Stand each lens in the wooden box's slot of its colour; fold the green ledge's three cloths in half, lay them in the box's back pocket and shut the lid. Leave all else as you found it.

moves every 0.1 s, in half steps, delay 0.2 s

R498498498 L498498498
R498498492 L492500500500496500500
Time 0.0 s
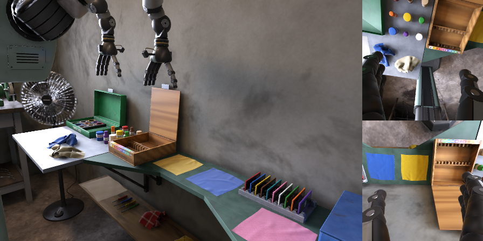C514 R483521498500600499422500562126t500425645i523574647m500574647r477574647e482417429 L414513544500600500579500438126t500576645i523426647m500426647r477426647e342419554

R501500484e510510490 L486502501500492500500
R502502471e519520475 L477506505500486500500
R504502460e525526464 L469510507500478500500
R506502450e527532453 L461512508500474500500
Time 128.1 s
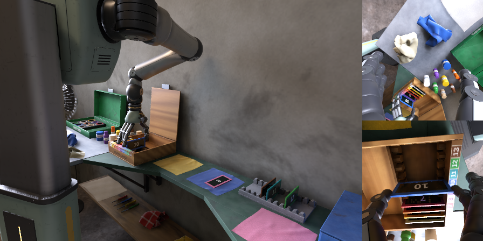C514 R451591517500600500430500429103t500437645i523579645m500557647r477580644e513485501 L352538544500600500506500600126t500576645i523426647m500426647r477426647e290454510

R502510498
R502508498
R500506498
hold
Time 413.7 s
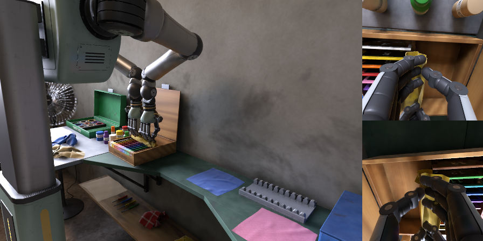C514 R470592526506600505430508429000t500495643i523504645m500511648r477504645e511484477 L448592548505600505570493571000t500507643i523496645m500491647r477496645e387478564

R514518509505500497500 L513516512503500497500
R514520509503500495500 L515516511505500495500
R513518512505500495500 L512518510505500495500
R513518512505500495500 L512520510505500495500
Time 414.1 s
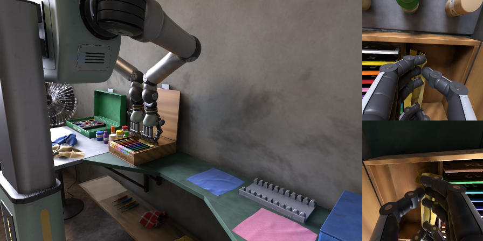C514 R473597529508599508430511429000t500495643i523504645m500511648r477504645e510486477 L452596551508599508570489571000t500507643i523496645m500491647r477496645e388481563

R514518509505500497500 L514518509505500495500
R512518508505500497500 L514518509505500495500
R512520508505500495500 L512518508505500495500
R510518508 L510516508e512506497
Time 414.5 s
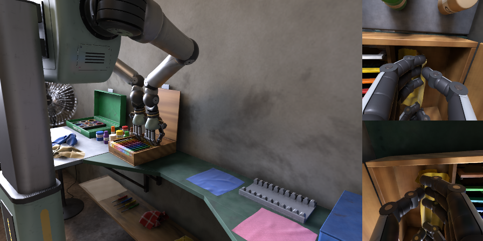C514 R476601532511599511431516430000t500495643i523504645m500511648r477504645e508489478 L455601554512599512570484570000t500507643i523496645m500491647r477497645e390484563

R508512507503500497500 L505514505503500497500
R504508501 L505508503
R504506499 L504504501502500498500
R502502500502500500500
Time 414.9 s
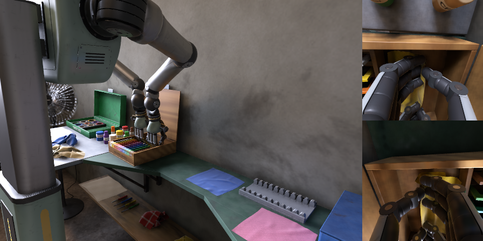C514 R478605535514598514431520430000t500495643i523504645m500511648r477504645e506491478 L457605556514598514569480569000t500507643i523496645m500491647r477496645e391486562

R502500498 L500500498
hold
hold
hold
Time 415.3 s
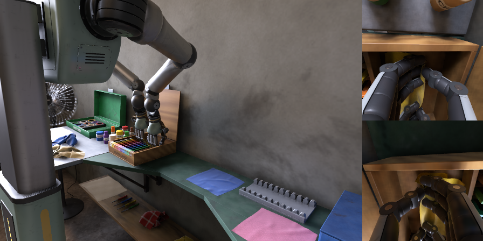C514 R478606535514598515431521430000t500495643i523504645m500511648r477504645e506492478 L457606557515598515569479569000t500507643i523496645m500491647r477496645e391487562

hold
Rt500502499i500502501m500495498r500502501 Lt500498499i500498500m500503498r500498500
Rt500495500i500506501m500499498r500506501 Lt500504501i500494501m500499499r500494501
Rt500491501i500509501m500502499r500509501 Lt500507502i500491501m500496500r500491501
Rt500490502r500508501 Lt500508502m500496500r500492501
R500498498m500503500r500505501 Li500495501
Rt500496501 L499498496t500503501
